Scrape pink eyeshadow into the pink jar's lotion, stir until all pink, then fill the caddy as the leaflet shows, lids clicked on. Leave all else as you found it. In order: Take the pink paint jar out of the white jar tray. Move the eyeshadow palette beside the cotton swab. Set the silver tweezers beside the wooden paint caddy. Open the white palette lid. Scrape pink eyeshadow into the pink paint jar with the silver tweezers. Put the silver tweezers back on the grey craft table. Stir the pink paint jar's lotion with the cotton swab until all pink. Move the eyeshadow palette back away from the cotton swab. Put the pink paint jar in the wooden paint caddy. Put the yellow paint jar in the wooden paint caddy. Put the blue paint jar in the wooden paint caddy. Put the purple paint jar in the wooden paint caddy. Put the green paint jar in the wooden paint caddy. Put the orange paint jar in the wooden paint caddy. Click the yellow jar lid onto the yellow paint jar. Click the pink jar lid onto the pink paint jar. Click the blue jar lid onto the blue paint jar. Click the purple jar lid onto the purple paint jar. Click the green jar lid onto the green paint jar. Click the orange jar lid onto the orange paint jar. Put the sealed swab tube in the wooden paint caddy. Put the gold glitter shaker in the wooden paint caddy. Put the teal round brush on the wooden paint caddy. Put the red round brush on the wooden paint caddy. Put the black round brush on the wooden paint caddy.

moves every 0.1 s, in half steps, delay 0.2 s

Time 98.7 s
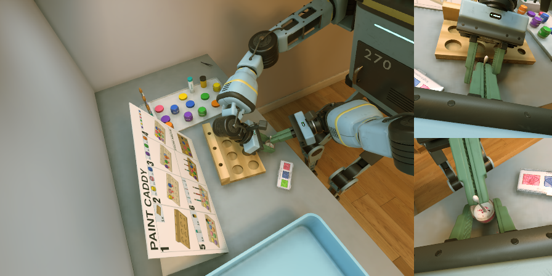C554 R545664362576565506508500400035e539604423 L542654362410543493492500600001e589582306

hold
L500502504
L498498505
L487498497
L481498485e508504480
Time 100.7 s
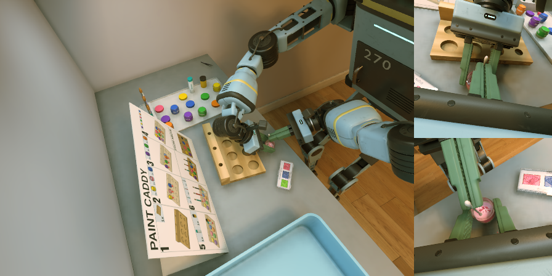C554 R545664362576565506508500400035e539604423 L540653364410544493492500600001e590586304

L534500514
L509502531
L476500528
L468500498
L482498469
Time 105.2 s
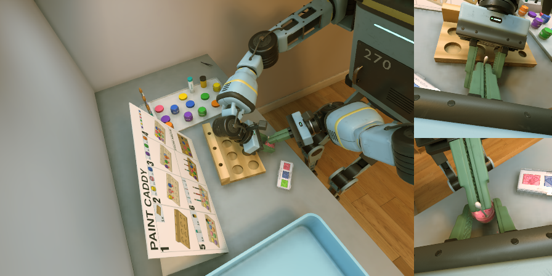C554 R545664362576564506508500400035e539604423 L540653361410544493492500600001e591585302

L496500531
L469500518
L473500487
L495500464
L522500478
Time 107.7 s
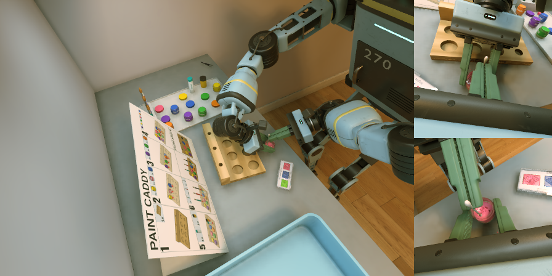C554 R545664362576565506508500400035e539604423 L540653364410544493492500600001e590587304

L533500512
L508500530e488506526
L477500530
L469500500
L482500469
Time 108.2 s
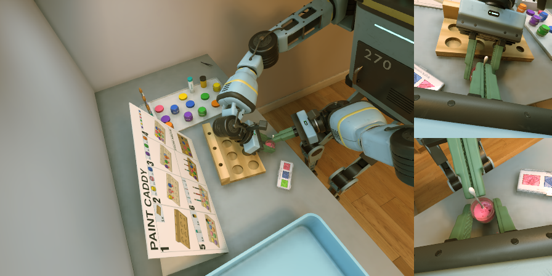C554 R546664362576564506508500400035e539604423 L543653364410544493492500600001e591587302

L513500469
L536500491
L521500521
L496500538
L479500517
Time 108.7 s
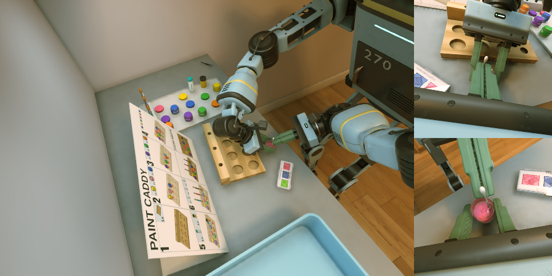C554 R546664362576565506508500400035e539604423 L544653361410544493493500600001e592586300

L478500487
L486500480
L496500491
hold
hold
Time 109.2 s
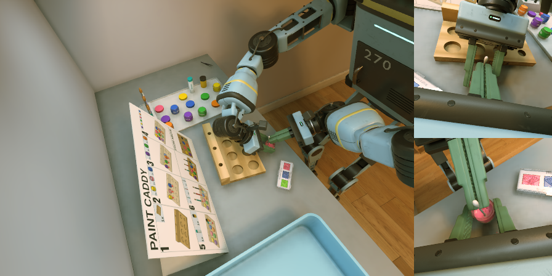C554 R545664362576565506508500400035e539604423 L540653362410544493492500600001e591587302

L511500490e502492495
L521500485
L523500506
L514502529
L486500525
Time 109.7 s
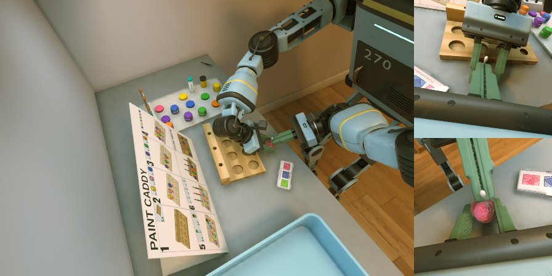C554 R545664362576565506508500400035e539604423 L543653360410544493492500600001e592585300

L463500503
L479500477
L509500464
L528500488
L530500519
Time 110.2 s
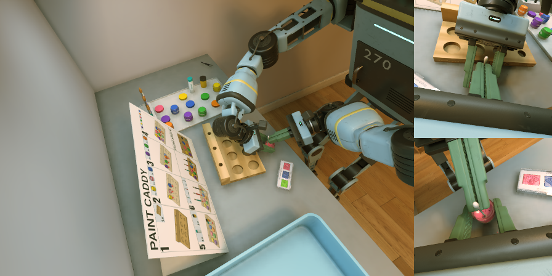C554 R545664362576564506508500400035e539604423 L540653361410544493492500600001e591586302

L503500532
L471500523
L471500492e498488501
L489500465
L518500473
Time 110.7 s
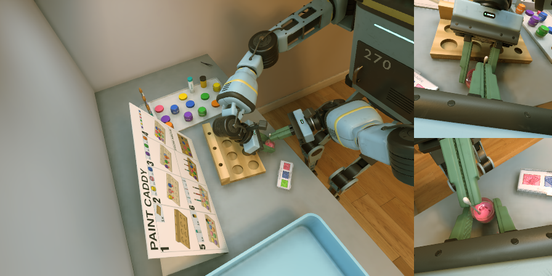C554 R545664362576565506508500400035e539604423 L541653365410544493492500600001e591588303

L535500498
L517500525
L489500537
L471500510
L470500477
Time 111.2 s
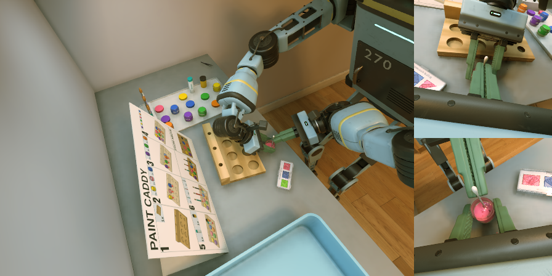C554 R546664362576565506508500400035e539604423 L544653364410544493492500600001e591587301

L500500469
L530500480
L530500510e496502509
L508500534
L479500526
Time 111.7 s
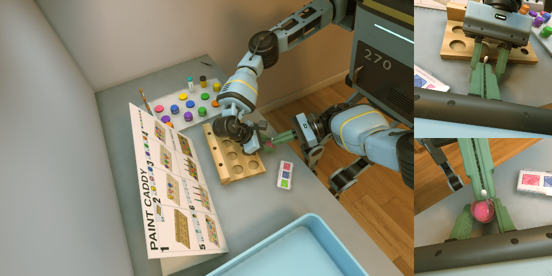C554 R546664362576564506508500400035e539604423 L543653360410544493492500600001e592586299

L463500498
L484500472
L516500465
L532500493
L526500525
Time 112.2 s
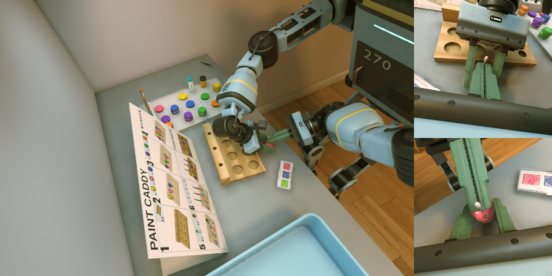C554 R545664362576565506508500400035e539604423 L540653361410544493492500600001e591586302

L496500533
L467500519
L473500487
L495500462
L521500476e507492483
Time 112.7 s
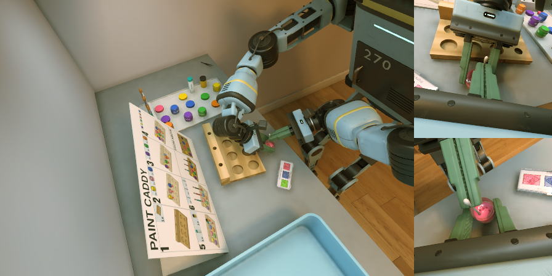C554 R545664362576565506508500400035e539604423 L540653364410544493492500600001e591588303

L537500506
L513500530
L481500534
L469500505
L477500471
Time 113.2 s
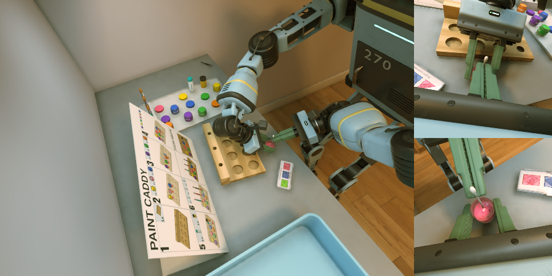C554 R546664362576565506508500400035e539604423 L543653364410544493492500600001e591587302

L506498468
L535500485
L528500515
L503500537
L475500521
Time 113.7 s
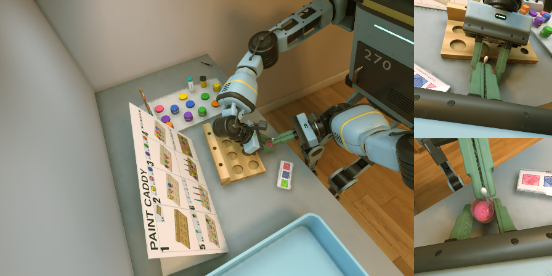C554 R546664362576564506508500400035e539604423 L544653360410544493492500600001e592587299

L465502493e498488501
L487500478
L518500478
L521500487
hold
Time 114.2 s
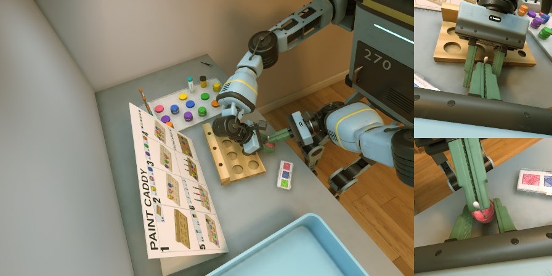C554 R545664362576565506508500400035e539604423 L540653362410544493492500600001e591586302

L500500500
hold
hold
L508500512
L512500523
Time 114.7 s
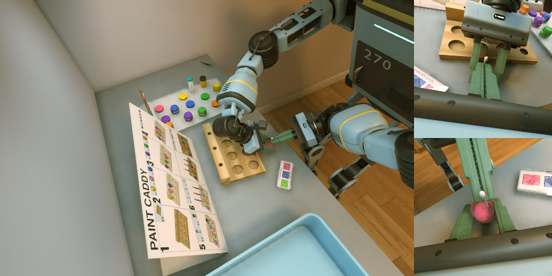C554 R545664362576564506508500400035e539604423 L542653361410544493492500600001e592586300

L491500522
L470500511
L480500483
L503500465
L526500480
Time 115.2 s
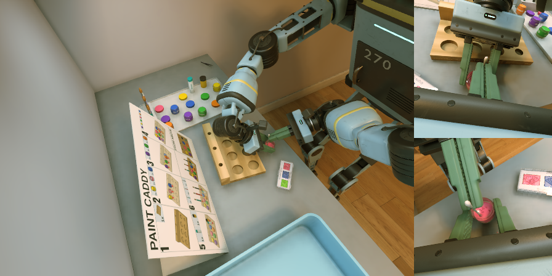C554 R545664362576565506508500400035e539604423 L540653364410544493492500600001e591588303

L535500512
L509500531e489506528
L475500530
L468500498
L481500467
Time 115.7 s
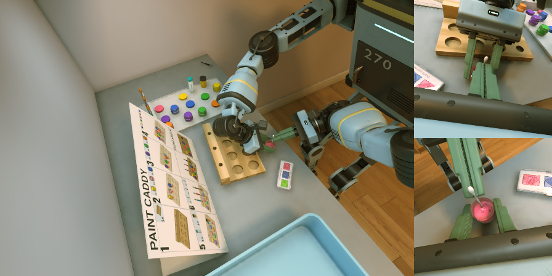C554 R545664362576565506508500400035e539604423 L543653364410543493493500600001e591588302

L512498470
L536500491
L523502520
L496500538
L472500516
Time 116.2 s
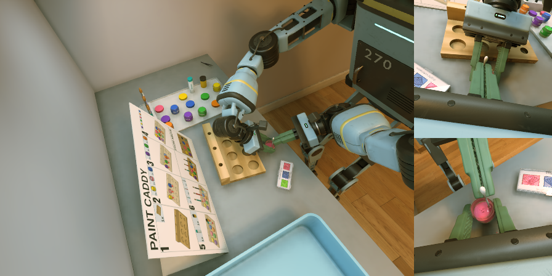C554 R546664362576565506508500400035e539604423 L544653361410544493492500600001e593587299

L467500483
L495500469e507486479
L525500474
L530500505
L516500532
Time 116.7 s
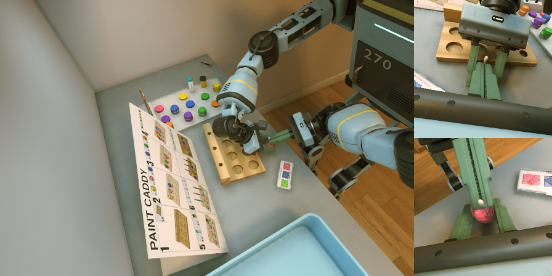C554 R545664362576564506508500400035e539604423 L541653361410544493492500600001e592587300

L486500530
L464500505
L479500477
L509500464
L527498487
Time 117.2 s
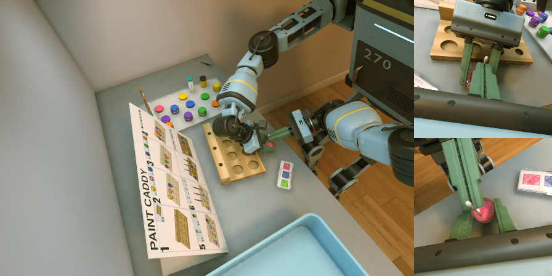C554 R545664362576565506508500400035e539604423 L540653364410544493492500600001e591588303

L530500519
L503502532e488506529
L471500523
L470500493
L489500465
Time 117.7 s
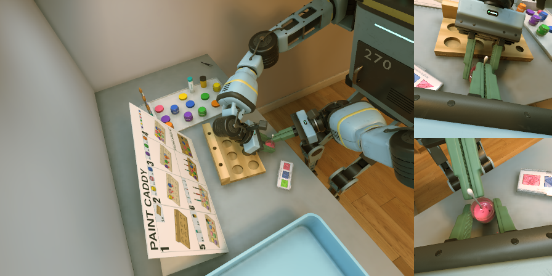C554 R546664362576565506508500400035e539604423 L543653364410544493492500600001e591588302

L518500473
L536500500
L519500524
L488500535
L470500511
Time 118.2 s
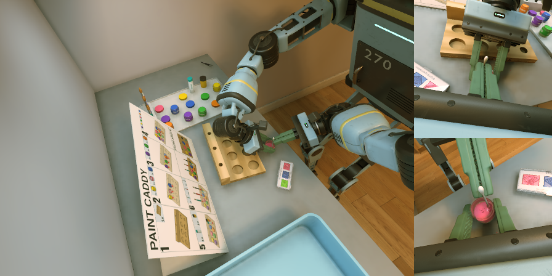C554 R546664362576565506508500400035e539604423 L544653361410544493493500600001e592587299

L471500479
L501498466
L529500479e507494483
L530500512
L510500538
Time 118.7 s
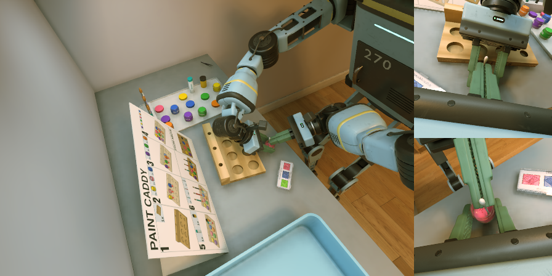C554 R545664362576564506508500400035e539604423 L541653360410544493492500600001e592587300

L481500525
L462500496
L484500472
L514500466
L524500490
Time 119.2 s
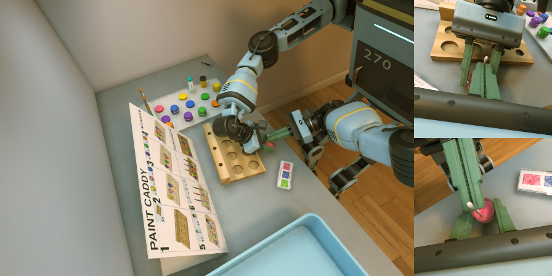C554 R545664362576565506508500400035e539604423 L539653363410544493492500600001e591588302

L519500520
L510500524
hold
hold
hold
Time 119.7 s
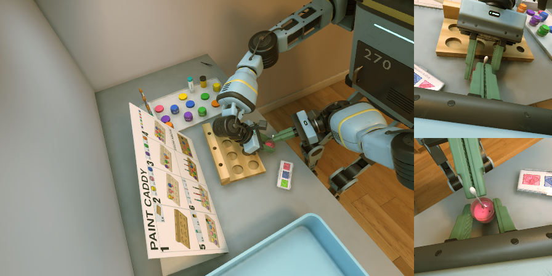C554 R545664362576565506508500400035e539604423 L544653363410544493492500600001e592588301

L486500507
L474500511
L481500489e499488498
L497500468
L519500479
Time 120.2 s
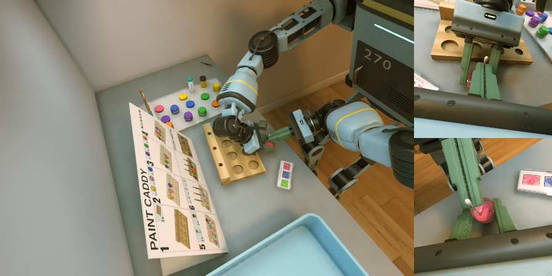C554 R545664362576564506508500400035e539604423 L540653364410544493492500600001e591588302

L534502505
L513500527
L483500533
L469500505
L475500472
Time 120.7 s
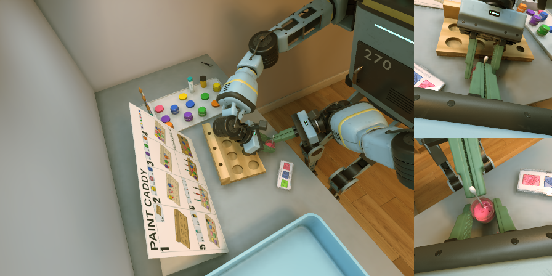C554 R546664362576565506508500400035e539604423 L543653364410544493492500600001e592588301

L506498468
L533500486
L526500516
L503500537
L477500521
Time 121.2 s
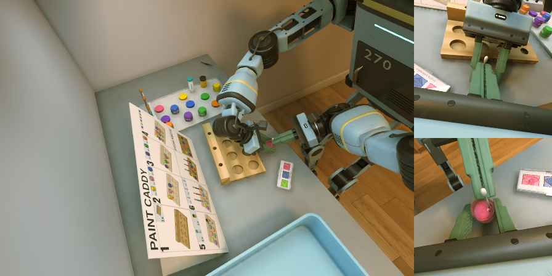C554 R546664362576565506508500400035e539604423 L544653361410544493492500600001e593587299

L466500490e498488501
L489500470
L521500470
L531500500
L521500529
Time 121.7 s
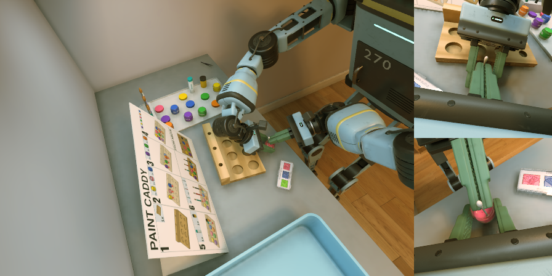C554 R545664362576564506508500400035e539604423 L541653361410544493492500600001e592587300

L491500531
L465500511
L475500481
L502500463
L527500482
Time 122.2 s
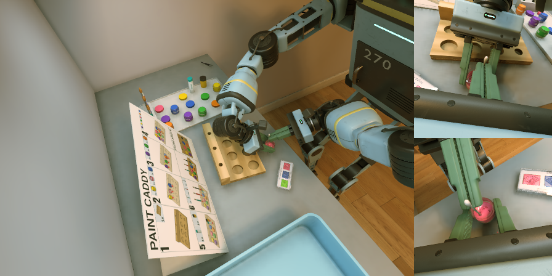C554 R545664362576564506508500400035e539604423 L540653364410544493492500600001e591588303

L533500512e496504509
L506500530
L476500528
L470500499
L482500469
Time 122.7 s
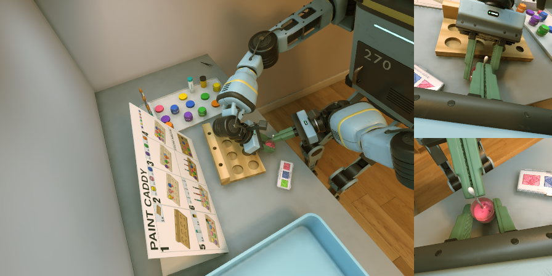C554 R545664362576565506508500400035e539604423 L543653364410544493492500600001e592588301

L512500470
L536500491
L522500522
L495500538
L472500516
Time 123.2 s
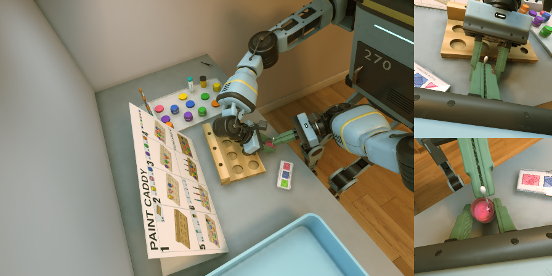C554 R546664362576565506508500400035e539604423 L544653361410544493493500600001e593588299

L467500483
L495500467e509484478
L527500473
L531500504
L517502534
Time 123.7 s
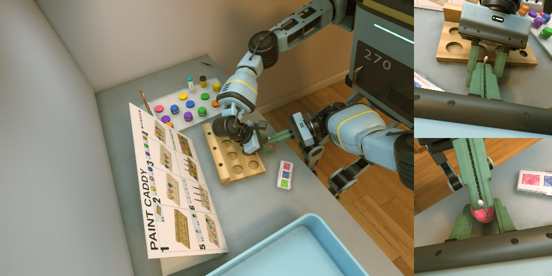C554 R545664362576564506508500400035e539604423 L541653360410544493492500600001e592587300

L486500530
L462500505
L479500477
L508500462
L529500486
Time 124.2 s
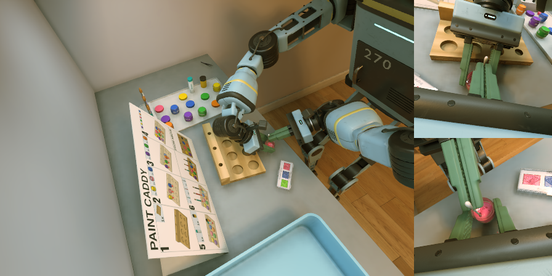C554 R545664362576564506508500400035e539604423 L540653364410544493492500600001e591589302

L531498518
L506500526
L478500518e488494521
L477500507e493494513
hold
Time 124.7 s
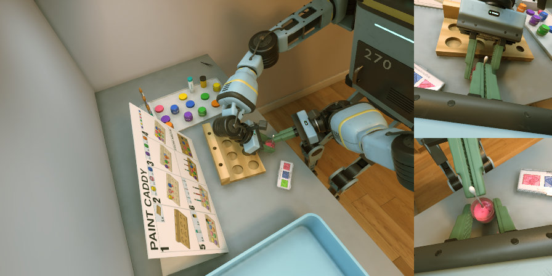C554 R545664362576565506508500400035e539604423 L543653363410544493492500600001e592589301

hold
hold
L495500485
L494500474
L513500482
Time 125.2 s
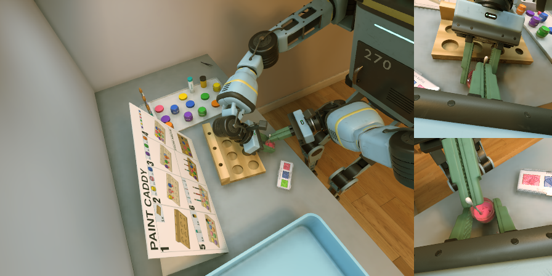C554 R545664362576565506508500400035e539604423 L541653364410544493492500600001e591588302

L533500499
L516500523
L488500535
L471500510
L471502479
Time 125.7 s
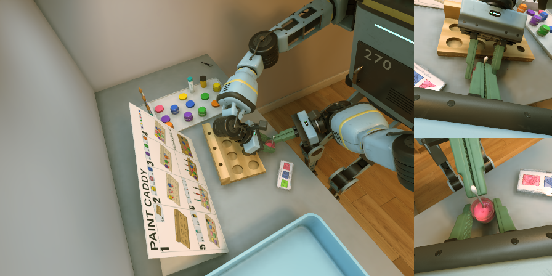C554 R546664362576565506508500400035e539604423 L544653364410544493493500600001e592589300

L499500467
L529500479e507492483
L530500510
L509500536
L481500525
